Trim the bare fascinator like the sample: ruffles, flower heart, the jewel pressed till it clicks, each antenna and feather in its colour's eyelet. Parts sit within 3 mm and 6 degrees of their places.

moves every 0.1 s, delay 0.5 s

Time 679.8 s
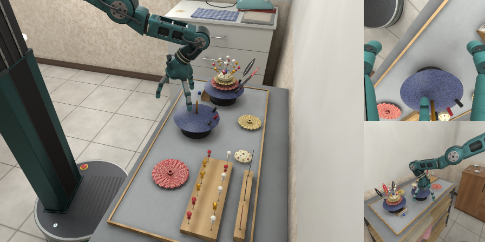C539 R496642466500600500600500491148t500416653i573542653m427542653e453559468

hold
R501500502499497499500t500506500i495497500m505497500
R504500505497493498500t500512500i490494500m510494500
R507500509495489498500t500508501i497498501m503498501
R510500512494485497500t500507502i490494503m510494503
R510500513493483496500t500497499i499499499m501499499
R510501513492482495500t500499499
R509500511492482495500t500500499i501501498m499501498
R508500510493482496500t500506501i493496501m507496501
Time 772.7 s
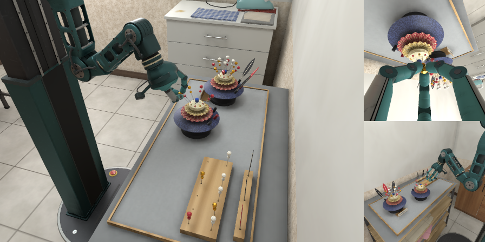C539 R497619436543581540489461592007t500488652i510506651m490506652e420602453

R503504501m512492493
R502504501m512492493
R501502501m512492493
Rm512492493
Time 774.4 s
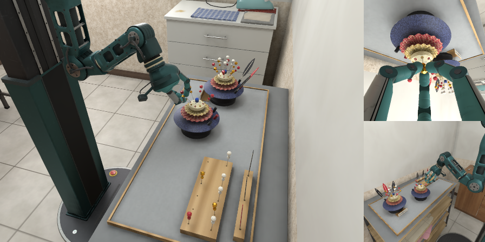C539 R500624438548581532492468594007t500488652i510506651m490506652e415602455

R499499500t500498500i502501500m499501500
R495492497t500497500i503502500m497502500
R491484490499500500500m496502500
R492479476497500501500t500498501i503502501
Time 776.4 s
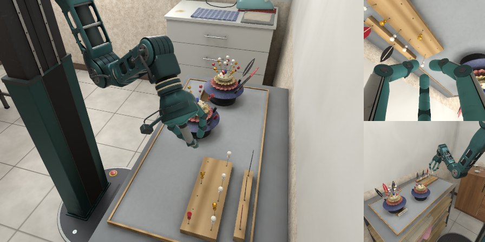C539 R507619377533594507490496599021t500481653i516509652m484510653e443595430

R514540488
R510532496
R506523500
R503512501
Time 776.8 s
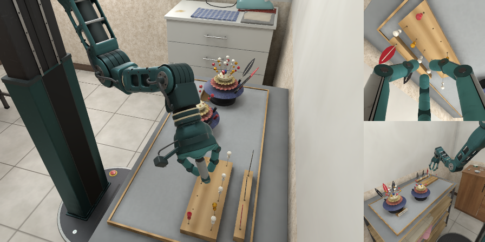C539 R513628356524597498486505599021t500481653i516509652m484510653e451588420

hold
hold
hold
Rt500505500i496498500m505497500
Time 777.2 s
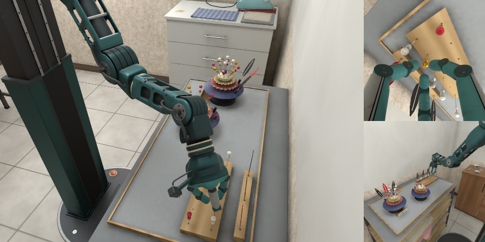C539 R518644349521598495484508598021t500481653i516509652m484510653e457582415

R500500500500500501500
Rt500506500i496498500m505497500
Rt500505500i496497500m505497500
Rt500505500i496497500m505497500
R500498500t500502499i498499499m503498498
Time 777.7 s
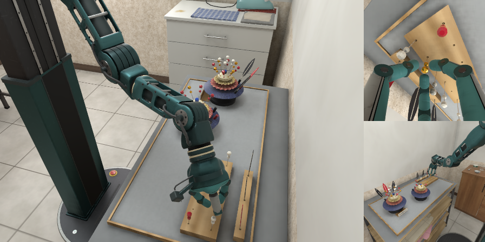C539 R519647349521598494484509598021t500481653i516509652m484510653e457582415

R499490500t500506496i493496495m508495494
R499481501t500510494i488493492m513492491
R497476505501500500500t500511494i486492491m514492491
R496476513503499500500i487492492
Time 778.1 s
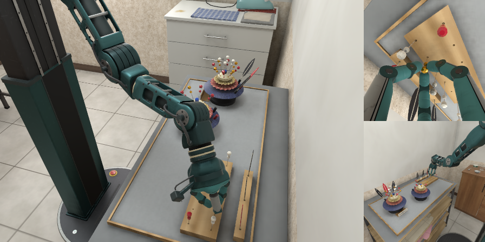C539 R519647349521598494484509598010t500487653i512507653m489507653e457582415

R495478528507497500500
R495481542510495501500
R497485551512493502500
R500486554513491502500
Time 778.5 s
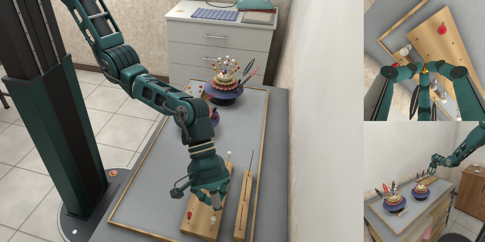C539 R519643349521598494484509598008t500488652i511506652m490506652e457582416

R501487555514490502500
R502487555513490503500
R503488555513489503500
R504487555512488503500
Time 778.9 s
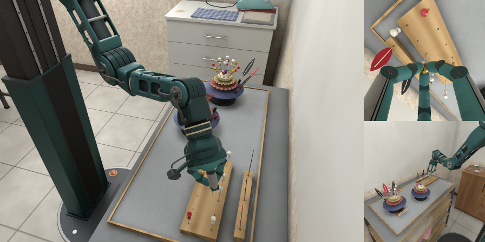C539 R517634360521598503481501598007t500489652i511506652m490506652e454586420

R504487555512487503500
R504487555512486504500
R504486555512485504500
R504486553511485504500
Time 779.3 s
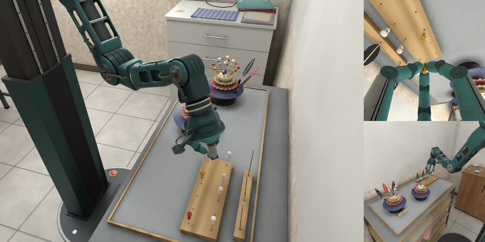C539 R517629382516596522469484594007t500489652i511506652m490506652e453589426

R504488546509486504500
R504491537507488504500
R503497526505491502500
R501502517503495501500
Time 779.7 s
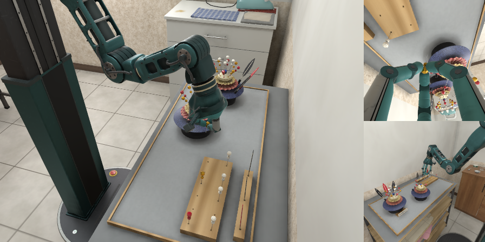C539 R518623405507592539454468583007t500489652i511506652m490506652e455590430

hold
R499501502501500500500
hold
R500500500
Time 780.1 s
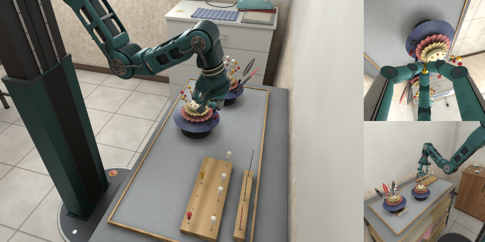C539 R519618424493586550441456568007t500489652i511506652m490506652e459588433

hold
R501502502499498502500
R501503503498496504500
R501504504498497504500
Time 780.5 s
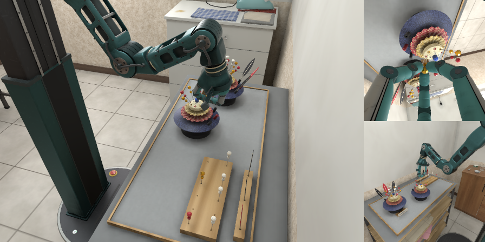C539 R519619429490585552439453564007t500489652i511506652m490506652e460589435

R500504503
R499504502
R498504502
R498504502
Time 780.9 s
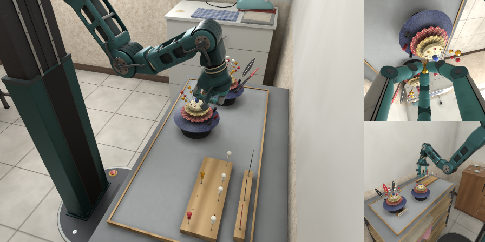C539 R519619429489585552439453563007t500489652i511506652m490506652e460588435

R498504503
hold
R500501501
hold
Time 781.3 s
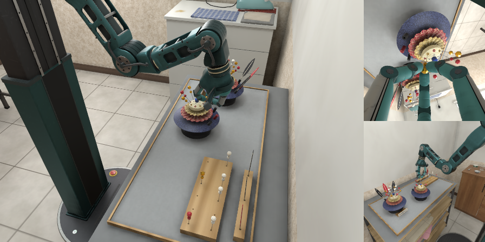C539 R519621430484585550439452563007t500489652i511506652m490506652e461588436

hold
R499502501
R499504502
R498505503
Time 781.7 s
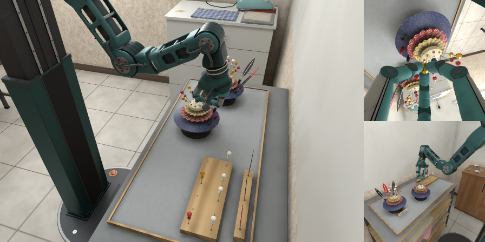C539 R519622431484585550439452563007t500489652i511506652m490506652e460589436

R499504503t500508496i490494494m510494494
Rt500503499i497498498m504498498
Rt500499500i501500500m499500500
Rt500499500
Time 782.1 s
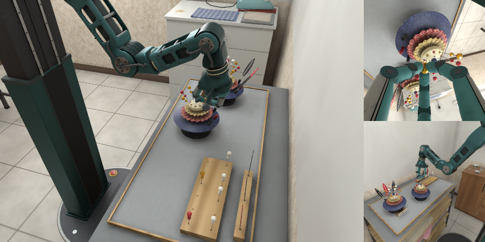C539 R519622431485585550439452563007t500489652i511506652m490506652e460589437

Rt500498500i501501500m499501500
Ri501501500m499501500
Rt500499499
Rm499501500
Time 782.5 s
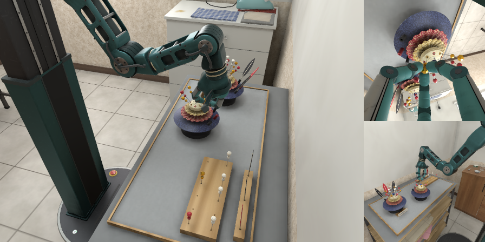C539 R518624432484585550439452563008t500488652i511506652m490506652e459589437

R500499499t500498500i501501500m498501500
R501494496t500495501i503502500m496502500
R503488490
R506487480
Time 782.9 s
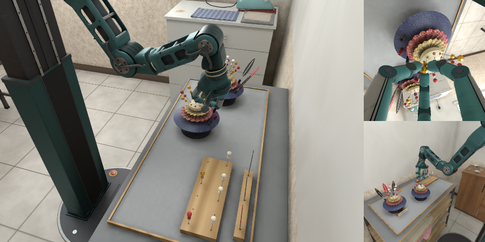C539 R518624432484585550439452563012t500486653i513507652m488507653e459589437

R508490469
R509493457499501500500
R508494449498502500500
R506496446496503500500
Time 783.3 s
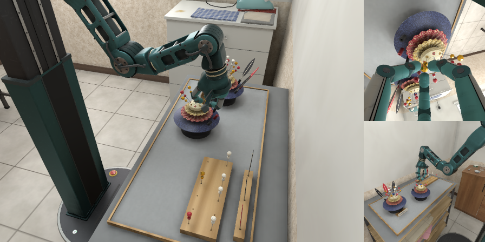C539 R518623432484585550439452563016t500483652i514508652m486508653e459589437

R503497445495504500500
R499498445493506500500
R496499446492507500500
R494501447491508500500
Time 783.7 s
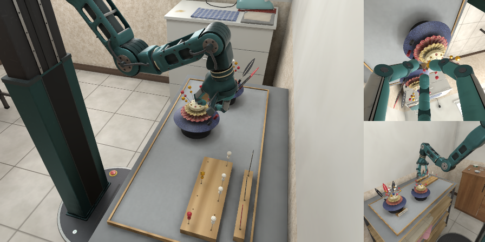C539 R521619420485585550439452563022t500481653i516509652m484509653e464584430

R491503447490509500500
R488505447489510500500
R486507449488511500500
R483510451486512500500
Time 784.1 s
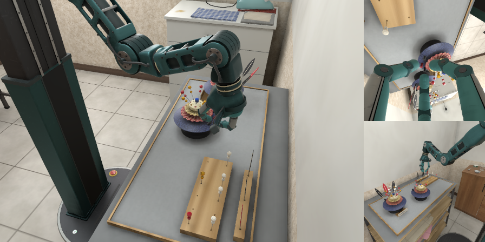C539 R523618398487588546443456569022t500481653i516509652m484509653e468577419

R481514454486513500500
R479519457486513500500
R478523460486513500500
R479530466486512500500
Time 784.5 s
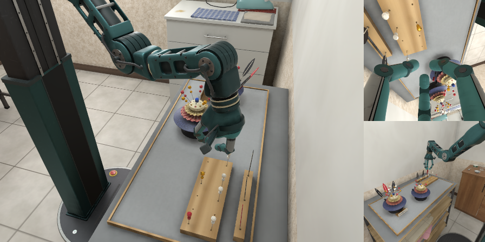C539 R519619376492593535452465581022t500481653i516509652m484509653e466573412

R480537472488510500500
R486538482492507500500
R492535491496504500500
R497528498
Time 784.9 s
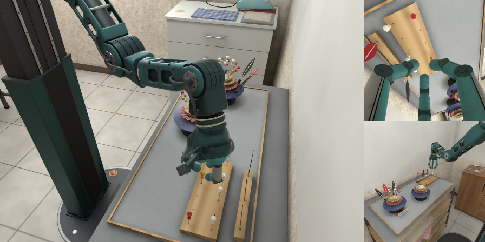C539 R512624356496598519468481593022t500481653i516509652m484509653e462573408

R499520500499500500500
R500510501
hold
hold
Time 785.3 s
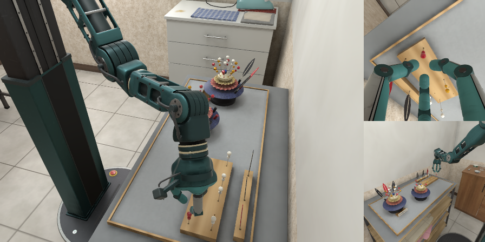C539 R504638343498600504482496598022t500481653i516509652m484509653e458576408

hold
R500500500t500506500i496498500m505497500
hold
Rt500506500i496498500m505497500
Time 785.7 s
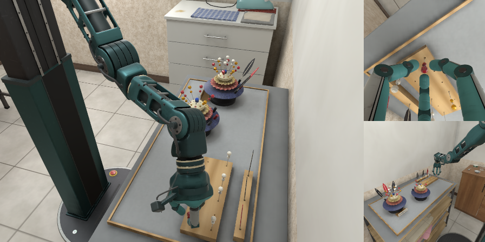C539 R503647343498600502483497599022t500481653i516509652m484509653e458576407

Rt500506500i496498500m505497500
Rt500506500i496498500m505497500
R500498499t500502499i498499499m503498498
R500490500t500506496i492496495m508495494
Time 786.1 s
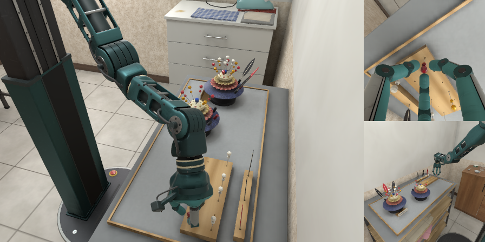C539 R503647343498600502483498598017t500484653i515509652m486508653e458576408

R501480500t500510494i487493492m513493491
R500475506501500499500t500511494i486492492m514492491
R499475514503500497500
R498479531506500494500
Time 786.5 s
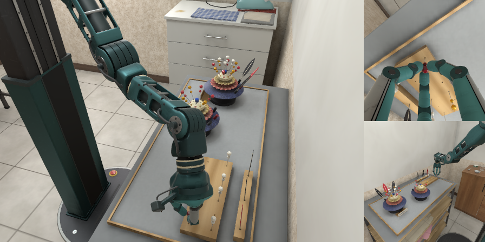C539 R503647343498600502483498599009t500489654i512507653m489506654e458576408

R499482546509499492500
R501485555511498491500
R503486556511497491500
R503486557512495491500
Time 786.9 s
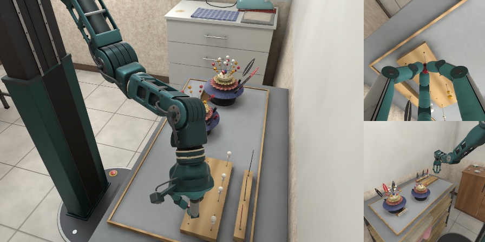C539 R503639344499600503483497599007t500489652i511507652m490506652e457578409

R503486558512494492500
R503486557512494493500
R503486557511493494500
R503486557511492494500
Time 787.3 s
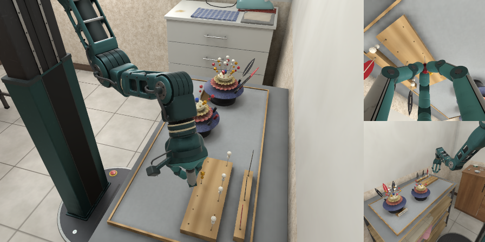C539 R503632363510598514480488597007t500489652i511507652m490506652e451586417

R502486558511491495500
R502486557510490496500
R502487556509490496500
R502490551509491497500
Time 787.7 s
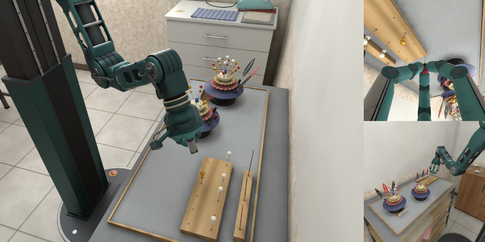C539 R505626386519594530471476593007t500489652i511507652m490506652e445593427

R502494543507492497500
R503500530505494498500
R502505520
R502505509
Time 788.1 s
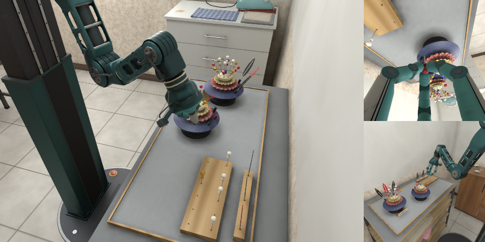C539 R506620410520587544457467584007t500489652i511506652m490506652e442596434

R501502503501499500500
hold
hold
R501503500500500501500i486493492m514493492
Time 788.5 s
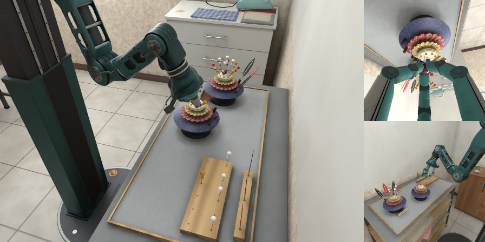C539 R507618426519583553448463577007t500489652i511506652m490506652e440598439

R502505501
R502505502499499501500i486493492m514493492
R501504502i486493492m514494492
R501504502i486493492m514494493
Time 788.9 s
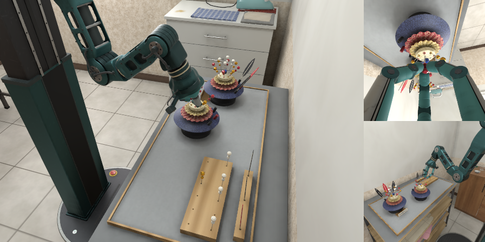C539 R507619428518582554447462576007t500489652i511506652m490506652e439598440

R501504502i486493492m514494493
R500504503i486493492m514494492
R500504503i486493492m514494492
Ri486493492m514494492
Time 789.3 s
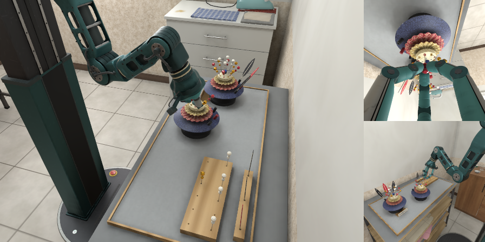C539 R507620428516583554447462576007t500489652i511506652m490506652e439598440

Ri486493492m514494492
Ri486493492m514494492
Ri486493492m514494492
Ri486493492m514494492
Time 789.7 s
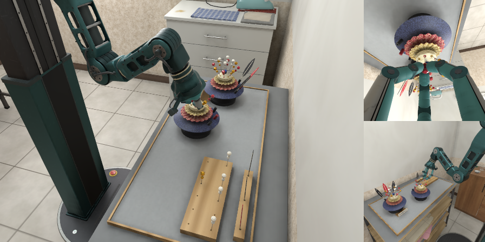C539 R508622429516583553447462576007t500489652i511506652m490506652e439598441

Ri486493492m514494492
Ri486493492m514494492
Ri486493492m514494492
Ri486493492m514494492
Ri486493492m514494492
Ri486493492m514494492
Ri486493491m514494492
Ri486493491m514494492
Ri486493492m514494492
Ri486493492m514494492
Ri486493492m514494492
Ri486493492m514494492
Ri486493492m514494492
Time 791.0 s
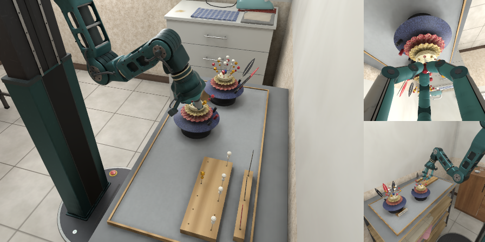C539 R508622429516583553447462576007t500489652i511506652m490506652e438598441

Ri486493492m514494492
Ri486493492m514494492
Ri486493492m514494492
Ri486494492m514495492
Ri486494492m514495492
Ri486494492m514495492
Ri486494492m514495492
Ri486494492m514495492
Ri486494492m514495492
Ri486494492m514495492
Ri486494492m514495493
Ri486494492m514495493
Ri486494492m514495493
Ri486494492m515495492
Ri486494492m515495492
Ri486494492m515495492
Ri486494492m515495492
Ri486494492m515495492
Ri486494492m515495492
Ri486494492m515495492
Ri486494492m515495492
Ri486494492m515495492
Ri485494492m515495492
Ri485494492m515495492
Ri485494492m515495492
Ri485494492m515495492
Ri485494492m515495492
Ri485494492m515495492
Ri485494492m515495492
Ri485494492m515495492
R500501500i485494492m515495492
R501502502i485494492m515495492
R501504503i485494492m515495492
R501505503i485494492m515495492
R501504503t500506497i490496495m510497495
Rt500501499i498499499m502499499
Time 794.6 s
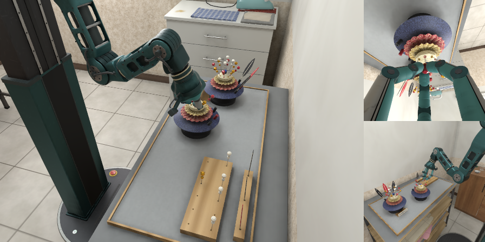C539 R508622429516583553447462576007t500489652i511506652m490506652e438598441

Rt500499500i501500500m499500500
R500500500t500499500i501501500m499501500
Rt500498500i501501500m499501500
Rt500498500i502501500m498501500
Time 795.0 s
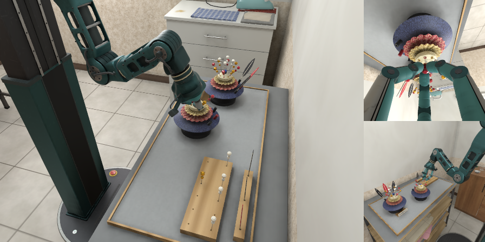C539 R508624430516583554447461576007t500489652i511506652m490506652e438599442

hold
Rt500498500
R499498499t500496500i502501500m497502500
R498492495t500495500i502501500m497502500
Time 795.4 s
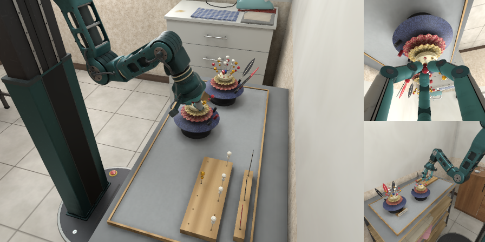C539 R508624431516583553447462576011t500487653i513507652m488507653e438599442

R500487489498501501500
R507485481494501503500
R516486474489501505500
R525488466486502506500
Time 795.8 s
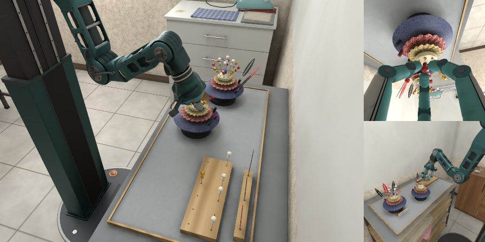C539 R508624431516583553447462576015t500485653i515508652m487508653e438599442

R531491460484502506500
R534496456484502506500
R534502456484502506500
R532512458484502506500
